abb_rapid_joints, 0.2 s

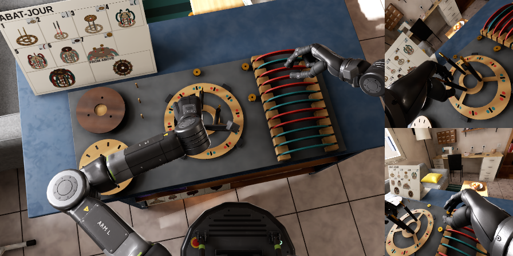R joints 75 45 -75 91 95 -36 35, 562 -78 236, -10 69 -71, 96 24 10, 14, tips 15 32 124, 24 61 126, 6 61 125, -10 40 66, -21 39 60. L joints 65 52 -73 123 39 -85 74, 452 194 143, 0 0 -100, -99 -11 0, 20, tips 14 -30 124, 24 -64 126, 6 -64 125, -10 -40 61, -22 -40 55. Torso joints 324. Base. Camera 138 190 1165, 27 1 -96, 0 -100 -1
T_ROB_R: MoveAbsJ [75.1,45.5,-75.1,91.0,94.8,-35.5,35.0], vmax, fine, tool0;
T_ROB_R: g_MoveTo 14.1;
T_ROB_R: Set_thumb [15.1,32.0,124.4];
T_ROB_R: Set_index [23.7,61.3,125.7];
T_ROB_R: Set_middle [6.0,60.8,125.5];
T_ROB_R: Set_ring [-9.6,40.2,65.7];
T_ROB_R: Set_little [-21.1,38.9,59.6];
T_ROB_L: MoveAbsJ [65.3,51.8,-72.7,123.0,39.2,-85.3,74.2], vmax, fine, tool0;
T_ROB_L: g_MoveTo 19.7;
T_ROB_L: Set_thumb [14.4,-29.7,124.5];
T_ROB_L: Set_index [24.0,-64.4,125.6];
T_ROB_L: Set_middle [6.2,-64.5,125.5];
T_ROB_L: Set_ring [-9.8,-40.3,60.9];
T_ROB_L: Set_little [-22.0,-40.2,54.7];
Set_torso [323.9];
Set_base [0.0,0.0,0.0];

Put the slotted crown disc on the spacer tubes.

T_ROB_R: g_MoveTo 13.8;
T_ROB_R: Set_thumb [15.0,31.8,124.5];
T_ROB_R: Set_index [23.9,60.8,125.8];
T_ROB_R: Set_middle [6.0,61.0,125.6];
T_ROB_R: Set_ring [-9.7,40.3,65.7];
T_ROB_R: Set_little [-20.9,38.8,59.5];
T_ROB_L: MoveAbsJ [67.7,51.8,-70.7,123.9,42.6,-88.0,73.2], vmax, fine, tool0;
T_ROB_L: g_MoveTo 19.9;
T_ROB_L: Set_thumb [14.5,-29.4,124.5];
T_ROB_L: Set_index [24.0,-64.2,125.6];
T_ROB_L: Set_middle [6.2,-64.2,125.5];
T_ROB_L: Set_ring [-9.8,-39.3,63.5];
T_ROB_L: Set_little [-21.1,-39.4,58.5];
Set_base [-0.2,0.0,0.0];
